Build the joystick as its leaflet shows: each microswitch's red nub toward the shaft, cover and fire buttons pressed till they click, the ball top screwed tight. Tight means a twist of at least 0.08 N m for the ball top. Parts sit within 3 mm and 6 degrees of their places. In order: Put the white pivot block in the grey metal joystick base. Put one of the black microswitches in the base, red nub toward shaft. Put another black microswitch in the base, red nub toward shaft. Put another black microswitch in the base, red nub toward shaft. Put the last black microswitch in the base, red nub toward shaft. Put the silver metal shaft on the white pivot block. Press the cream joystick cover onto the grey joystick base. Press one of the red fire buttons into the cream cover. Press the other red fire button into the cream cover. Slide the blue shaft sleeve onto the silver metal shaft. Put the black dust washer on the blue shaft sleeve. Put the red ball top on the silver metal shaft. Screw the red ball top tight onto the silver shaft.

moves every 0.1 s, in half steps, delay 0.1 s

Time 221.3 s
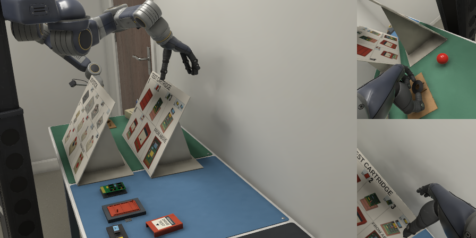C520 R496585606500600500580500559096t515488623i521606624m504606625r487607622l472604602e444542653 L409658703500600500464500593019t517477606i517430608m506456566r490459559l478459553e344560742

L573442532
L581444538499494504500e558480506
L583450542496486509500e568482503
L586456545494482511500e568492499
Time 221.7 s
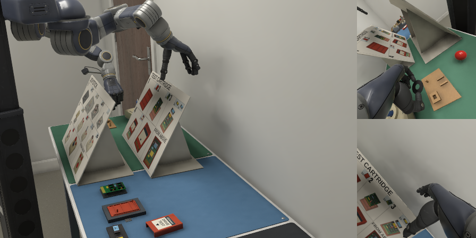C520 R496585606500600500580500559096t515488623i521606624m504606625r487607622l472604602e444542653 L425645710498600499461500592019t517477606i517430608m506456566r490458559l478459553e356555744

L588462546494482511500e572500494
L584472545494482511500e578504489
L574484541496484509500e576510485
L550504527495488506500e556518485
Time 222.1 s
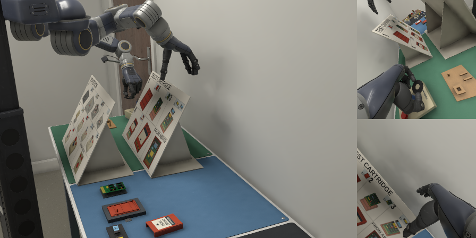C520 R496585606500600500580500559096t515488623i521606624m504606625r487607622l472604602e444542653 L444638721489599493448501586019t517477606i517430608m506456566r490458559l478459553e372556741

L525518514498494503500
L508524506
L500522500
L498516499
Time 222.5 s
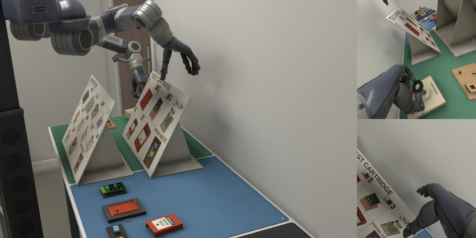C520 R496585606500600500580500559096t515488623i521606624m504606625r487607622l472604602e444542653 L450642724487599490445501584019t517477606i517430608m506456566r490458559l478459553e377560739

L498510499
hold
hold
hold
